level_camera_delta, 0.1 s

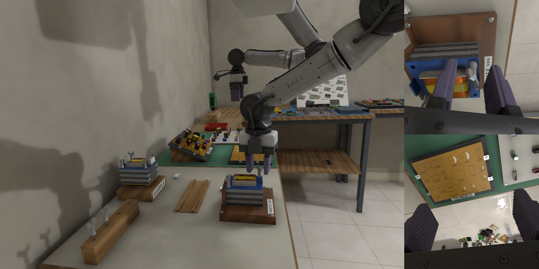R 153 126 1125, 0 100 0, 30 0 95, 94. L 140 272 644, 0 100 1, 89 0 -45, 36. Base. Camera 379, -2 25 97, 100 7 0

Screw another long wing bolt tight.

R500500500 L501500501500467500474 B500500500
